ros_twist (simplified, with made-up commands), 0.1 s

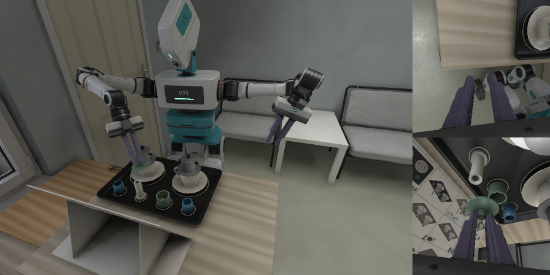R 556 -79 963, 42 40 -81, -70 72 0, 14. L 401 427 1004, 0 -34 -94, 0 -94 34, 24. Base. Camera 1139 301 1438, -85 -16 -50, -17 98 -3

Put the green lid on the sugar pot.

right_twist: {linear: {x: -0.004, y: 0.155, z: -0.187}, angular: {x: -0.02, y: 0.01, z: 0.29}}
right_gripper: {position: 0.000}
left_twist: {linear: {x: 0.000, y: 0.000, z: 0.000}, angular: {x: 0.00, y: 0.00, z: 0.00}}
left_gripper: {position: 0.024}
cmd_vel: {linear: {x: 0.000, y: 0.000}, angular: {z: 0.00}}
